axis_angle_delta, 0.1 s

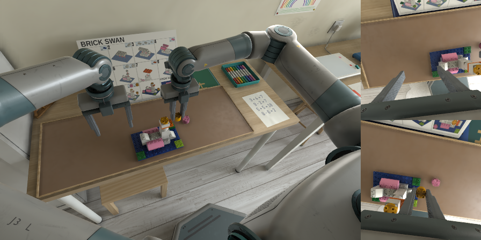R 563 -5 104, -1 0 -100, -14 -99 0, 30. L 582 240 153, 1 -1 -100, -15 -99 1, 100. Camera 167 268 713, 49 -36 -80, -50 -86 8

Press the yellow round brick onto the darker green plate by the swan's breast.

right position: 1.6 1.9 -3.4; rotation: 0.46 -0.89 -0.05 0.8; gripper: 2.0
left position: 0.2 7.6 0.0; rotation: 0.97 0.05 0.25 0.2
